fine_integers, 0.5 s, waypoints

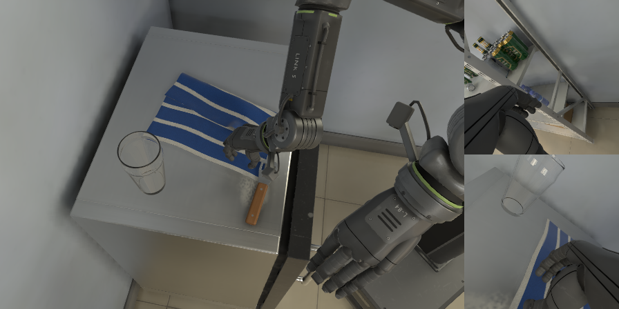R 508 -361 51, 0 0 -100, 43 -90 0, 32, tips 12 17 105, 17 62 105, 3 62 106, -10 62 102, -23 63 92. L 564 -73 320, 0 0 -100, -100 0 0, 81, tips 13 10 103, 18 -89 104, 3 -90 105, -11 -90 102, -24 -88 86. Camera 758 -43 775, -29 -41 -87, -83 56 1
50797,-36070,5112,-30619,-6889,-4,3216,1248,1693,10453,1741,6172,10535,341,6165,10564,-1042,6189,10206,-2348,6340,9151,56405,-7273,31960,22223,-22205,-44,8060,1267,1033,10331,1773,-8903,10426,334,-8952,10525,-1053,-9010,10210,-2366,-8789,8573

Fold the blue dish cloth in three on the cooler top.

50248,-35833,1024,-30806,-5894,20,3229,1258,1669,10455,1738,6178,10533,344,6172,10561,-1039,6195,10202,-2342,6359,9151,56426,-7262,31954,22229,-22204,-25,8060,1267,1033,10331,1773,-8903,10426,334,-8952,10525,-1053,-9010,10210,-2366,-8789,8573
